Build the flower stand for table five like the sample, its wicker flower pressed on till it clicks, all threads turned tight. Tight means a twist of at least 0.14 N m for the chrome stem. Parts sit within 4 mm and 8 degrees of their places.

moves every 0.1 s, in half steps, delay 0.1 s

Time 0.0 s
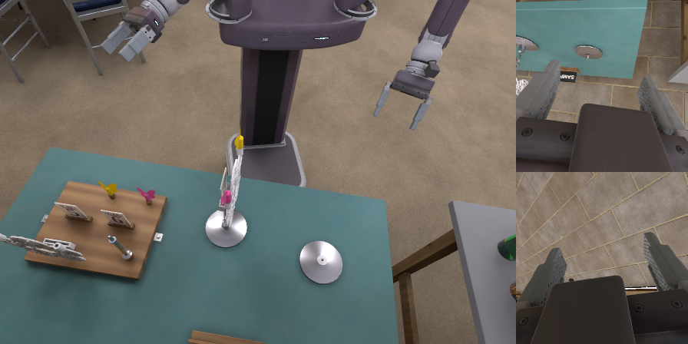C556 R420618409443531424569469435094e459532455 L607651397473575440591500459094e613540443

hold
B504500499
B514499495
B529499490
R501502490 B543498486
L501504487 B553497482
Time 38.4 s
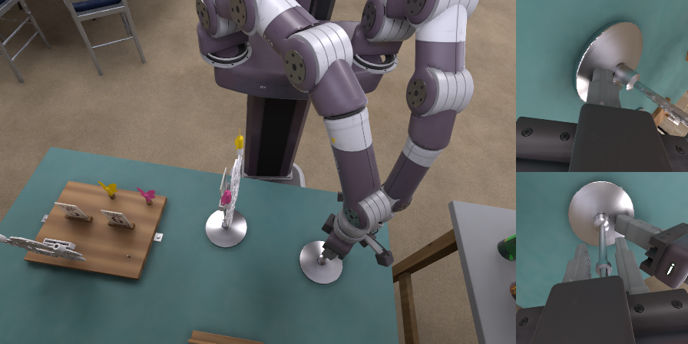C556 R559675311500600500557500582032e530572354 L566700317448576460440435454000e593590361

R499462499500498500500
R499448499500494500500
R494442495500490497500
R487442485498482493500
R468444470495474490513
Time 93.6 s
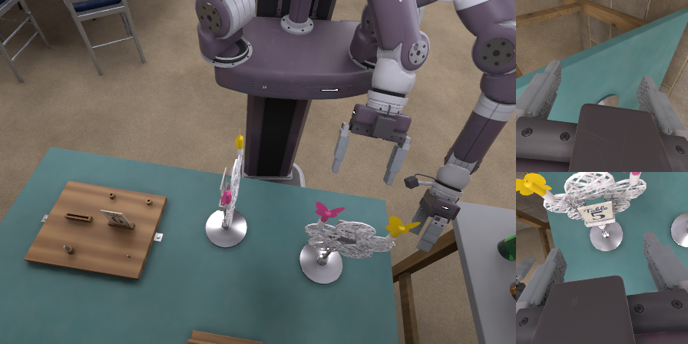C556 R562620330488580441402500520094e528525391 L620682323475577440471436429092e619573375

hold
hold
hold
hold
hold
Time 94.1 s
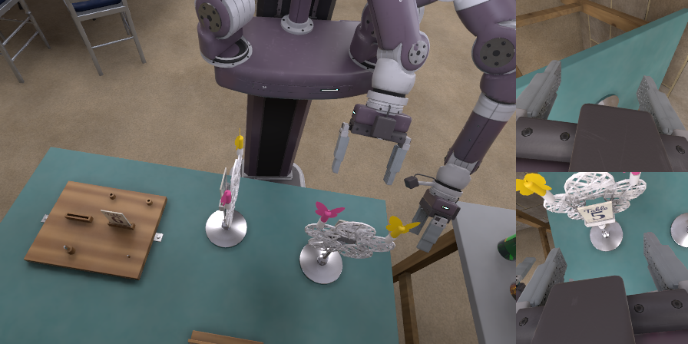C556 R562620330488580441402500520094e528525391 L620682323475577441471436429092e619573375

done
